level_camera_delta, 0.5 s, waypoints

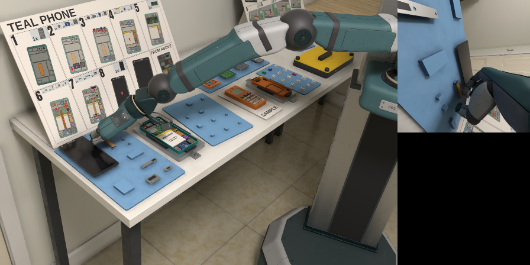R -220 695 921, -46 77 44, -69 0 -73, 0, tips 17 35 106, 19 55 108, 6 44 72. Base. Camera 1507, 4 58 81, 100 -7 0

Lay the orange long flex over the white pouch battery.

R500477500500500500501t500503499i501497498m500500494 B500500500
